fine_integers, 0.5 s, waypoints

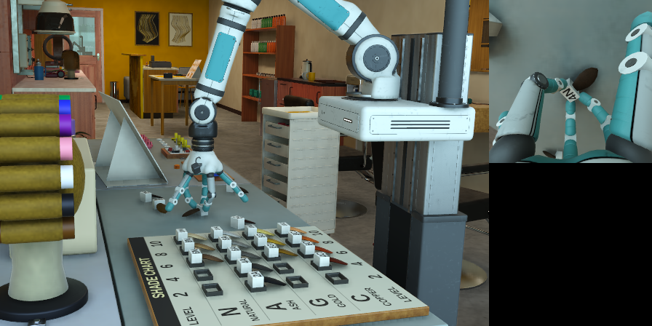R 485 -82 27, 0 0 -100, 33 -95 0, 29, tips 0 -22 145, 111 -36 131, 13 19 145, -13 18 145, -111 -36 130. Base. Camera 684 1479 433, -19 -96 -18, -98 19 2
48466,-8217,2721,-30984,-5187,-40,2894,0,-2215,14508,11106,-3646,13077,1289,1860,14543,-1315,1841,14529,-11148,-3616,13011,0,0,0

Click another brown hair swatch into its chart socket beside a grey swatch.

48850,-6254,6721,-30663,-6834,-20,1287,0,564,12622,9970,-3232,14041,-163,-174,13080,223,-277,12911,-10059,-3255,13930,-50,23,1
